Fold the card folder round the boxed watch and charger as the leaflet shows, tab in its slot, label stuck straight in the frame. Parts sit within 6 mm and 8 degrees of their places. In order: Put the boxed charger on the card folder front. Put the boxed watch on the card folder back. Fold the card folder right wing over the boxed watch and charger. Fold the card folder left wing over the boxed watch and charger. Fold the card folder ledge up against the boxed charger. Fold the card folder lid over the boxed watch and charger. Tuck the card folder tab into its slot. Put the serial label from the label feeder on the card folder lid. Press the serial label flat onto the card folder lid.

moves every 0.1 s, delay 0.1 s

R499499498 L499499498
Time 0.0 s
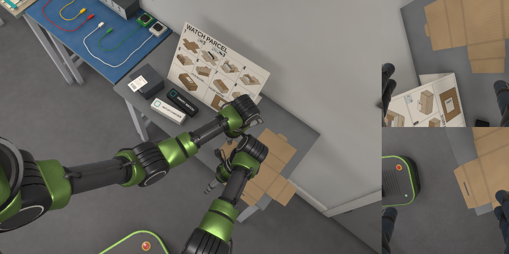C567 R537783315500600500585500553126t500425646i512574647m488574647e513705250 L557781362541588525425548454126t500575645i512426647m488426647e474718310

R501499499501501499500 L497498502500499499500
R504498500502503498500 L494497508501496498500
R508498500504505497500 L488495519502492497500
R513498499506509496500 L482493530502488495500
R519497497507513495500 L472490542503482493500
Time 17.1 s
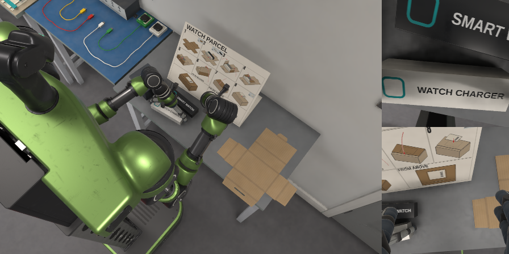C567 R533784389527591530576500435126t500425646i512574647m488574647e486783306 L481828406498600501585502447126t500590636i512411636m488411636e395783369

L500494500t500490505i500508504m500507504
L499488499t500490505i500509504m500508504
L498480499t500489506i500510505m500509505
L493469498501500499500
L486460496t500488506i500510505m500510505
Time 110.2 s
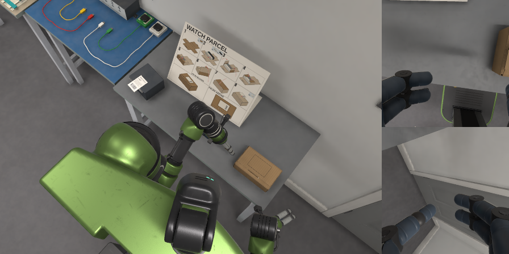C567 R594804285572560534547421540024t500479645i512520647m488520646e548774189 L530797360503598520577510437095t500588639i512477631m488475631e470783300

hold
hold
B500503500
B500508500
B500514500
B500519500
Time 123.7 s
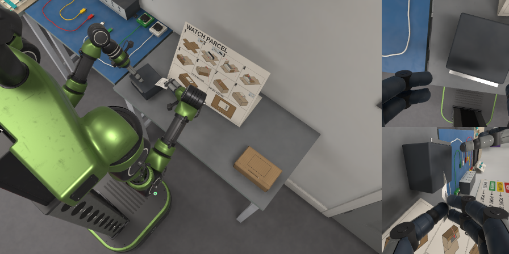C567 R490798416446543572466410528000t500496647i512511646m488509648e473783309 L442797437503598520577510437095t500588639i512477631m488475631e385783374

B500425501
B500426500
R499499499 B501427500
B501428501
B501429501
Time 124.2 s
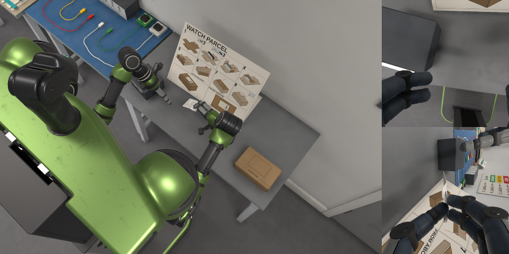C567 R521798390446543572466410528000t500496647i512511646m488509648e504783283 L472797411503598520577510437095t500588639i512477631m488475631e415783348

B501431500
B501434500
B501437501
B501441501
B500444501
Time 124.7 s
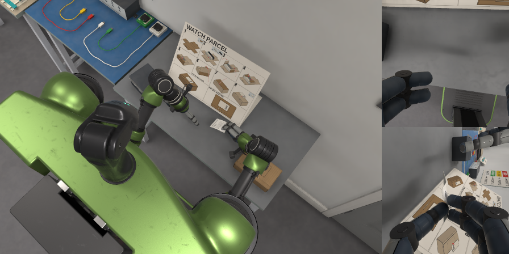C567 R548798367445543572466410528000t500496647i512511646m488509648e531783261 L500797388503598520577511437095t500588639i512477631m488475631e442783326

B500448500
B500452500
B501457500
B501461501
B500466501
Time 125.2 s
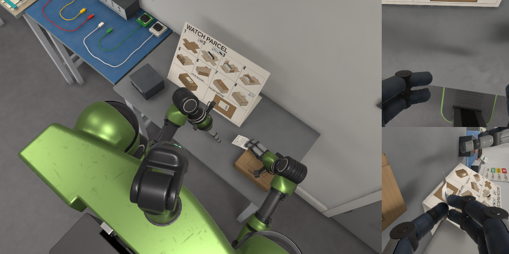C567 R568798350445543572466410528000t500496647i512511646m488509648e550783245 L520797371503598520577511437095t500588639i512477631m488475631e461783309

B500471500
B500477500
B500483500
B500488500
B500493500
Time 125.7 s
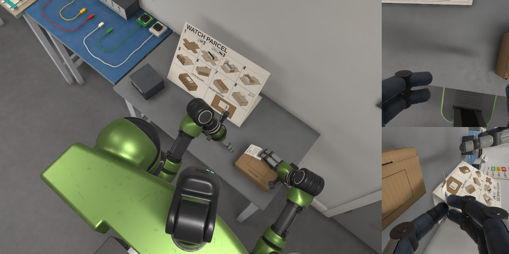C567 R578798342445543572466410528000t500496647i512511646m488509648e559783237 L530797362503598520577511437095t500588639i512477631m488475631e470783302

hold
hold
hold
R501503495 L503502498
R503507490 L508505496
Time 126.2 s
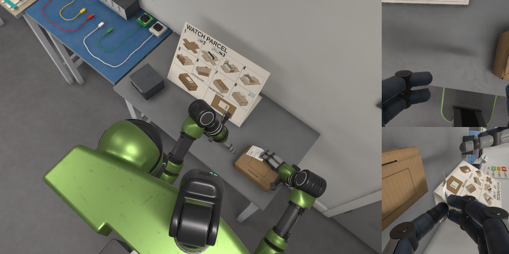C567 R579798342445543572466410528000t500496647i512511646m488509648e559783237 L530797362503598520577510437095t500588639i512477631m488475631e471783301

R505512485500501500500 L517510493
R506516483500501499500 L523514490
R505519485499501498500 L528517489
R504519488 L529517488
R502515493498500498500 L525515490
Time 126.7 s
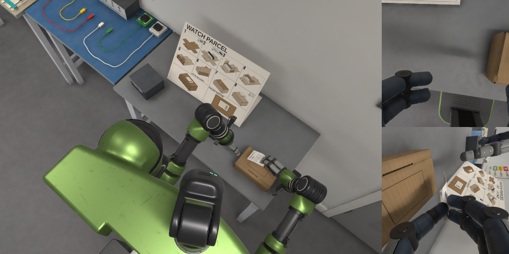C567 R581803337446544572465411529000t500496647i512511646m488509648e556783232 L538802359503598520577511438095t500588639i512477631m488475631e471783302

R500511496 L519511492
L511507495
hold
R499501499
hold
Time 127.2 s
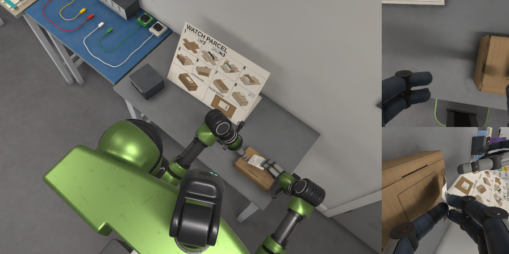C567 R581807335447546571464412530000t500496647i512511646m488509648e556783232 L544806357503598520577511438095t500588639i512477631m488475631e471783303

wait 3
R500499499 L500499499
R501499499
L501499499
hold
L500499499
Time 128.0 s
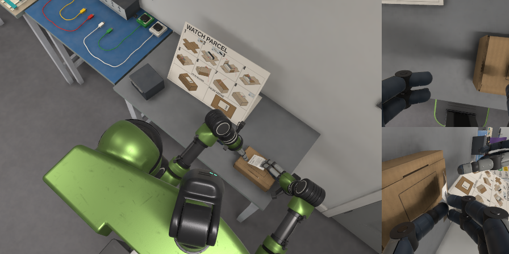C567 R582807335447546571464412530000t500496647i512511646m488509648e556783232 L545806357503598520577510437095t500588639i512477631m488475631e471783303

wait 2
R500501498500501499500
R501503497500503499500
R503506496500504500500
R504508496500505500500
R504510496498505497500
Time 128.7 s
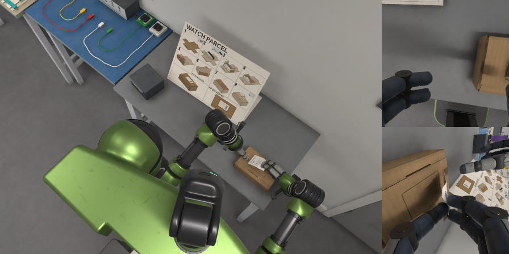C567 R582808335449546573465412531000t500496647i512511646m488509648e555783230 L545806357503598520577510437095t500588639i512477631m488475631e471783303

R503510496494505493500
R502509498488503488500
R500508499484502483500
R499506501483501482500
R498504501485501484500
